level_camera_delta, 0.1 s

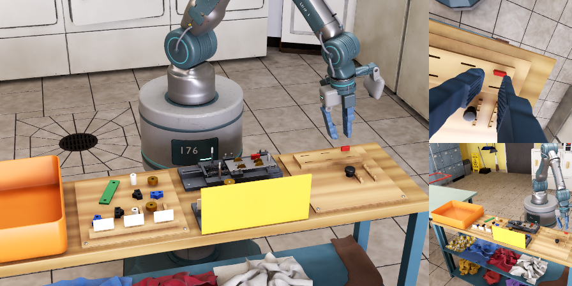R 362 846 1591, 15 99 4, 96 -15 24, 25. Base. Camera 1725, 0 48 87, 100 0 0

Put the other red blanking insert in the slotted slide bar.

R514509505500500499500 B500500500
